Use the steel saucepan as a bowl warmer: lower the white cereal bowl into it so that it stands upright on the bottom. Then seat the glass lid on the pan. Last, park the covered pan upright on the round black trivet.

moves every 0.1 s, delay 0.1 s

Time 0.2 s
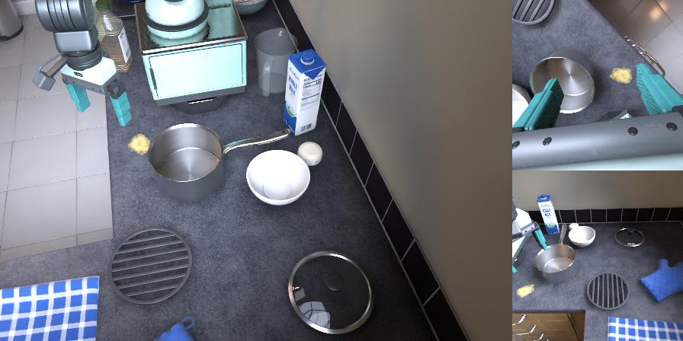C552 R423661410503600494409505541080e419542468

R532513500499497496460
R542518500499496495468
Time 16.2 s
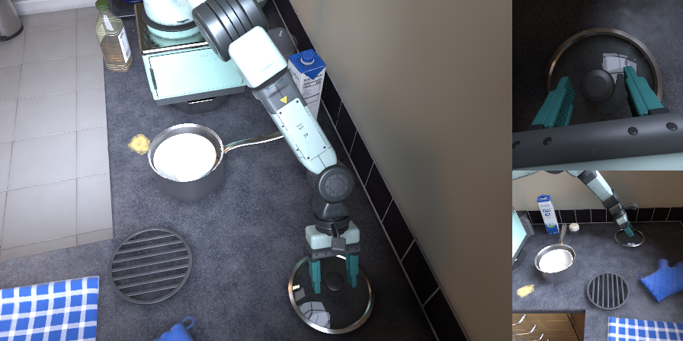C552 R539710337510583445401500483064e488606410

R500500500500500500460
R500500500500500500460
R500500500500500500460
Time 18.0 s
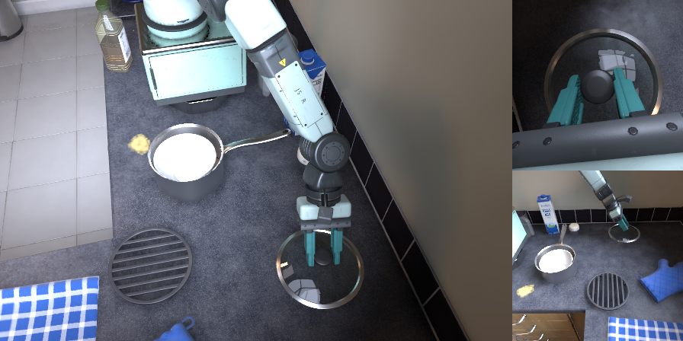C552 R526695351499584446400500502040e485586417

R456485531501519500500e489469513
R457486531501520500500
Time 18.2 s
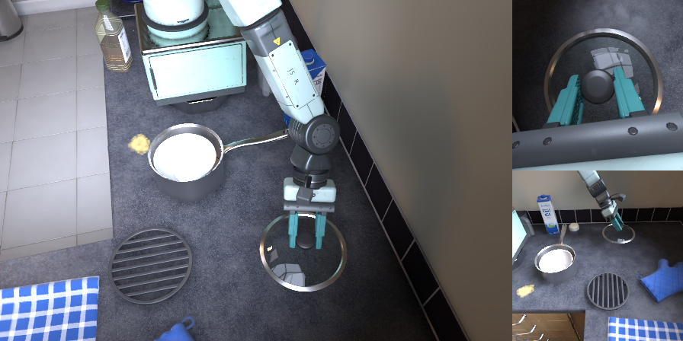C552 R519692356494584446401500512040e483579420

R458487532502520500500
R459488533501520500500
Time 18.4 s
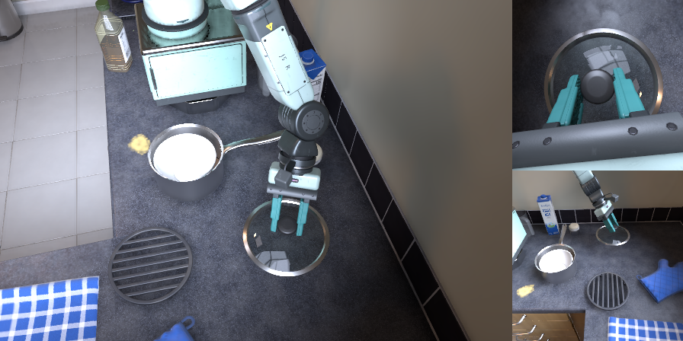C552 R510690363486585449404500527040e481573422

R461490533500520500500
R461491534500520501500
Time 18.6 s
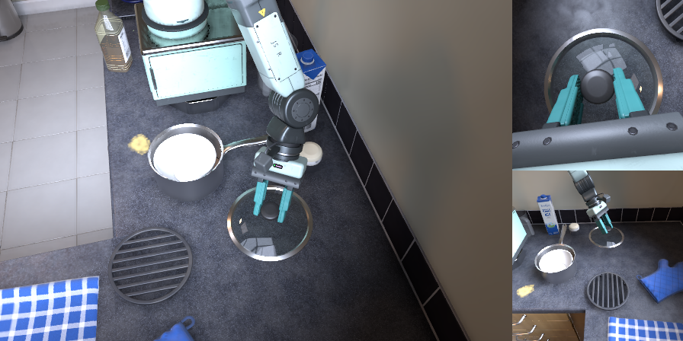C552 R501688370479585451408501540040e480569426

R462492535500520501500
R464492534500520500500
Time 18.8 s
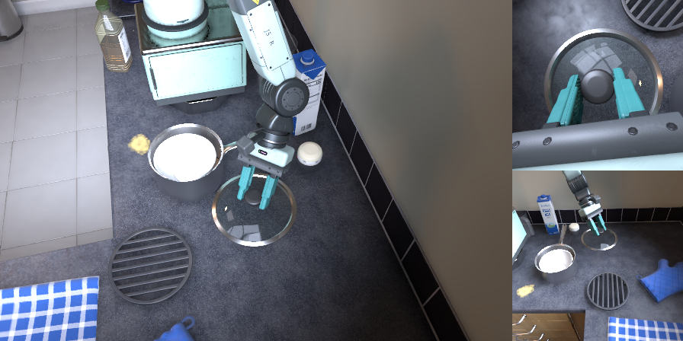C552 R493686377472585455415500553040e479565428

R464493534500520500500
R464494535500520501500
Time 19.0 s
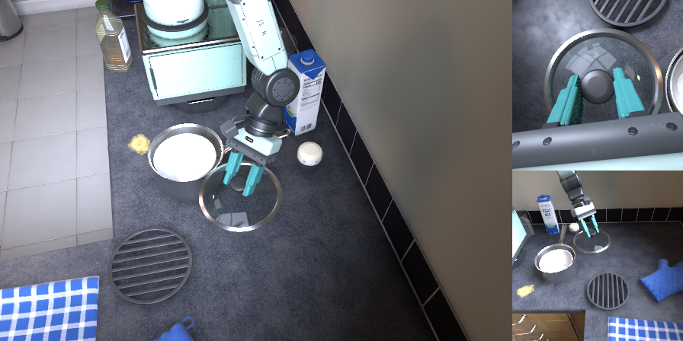C552 R486685384466585460424501565040e477562431

R464495536500520501500
R465495536499520501500
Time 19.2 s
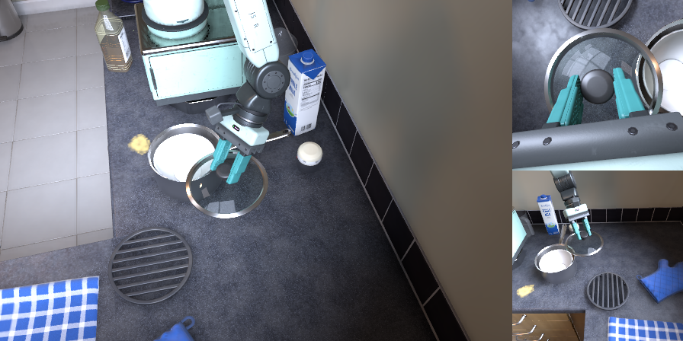C552 R478684392460585465434500575040e476559433

R466495536499520502500
R466495536500520502500
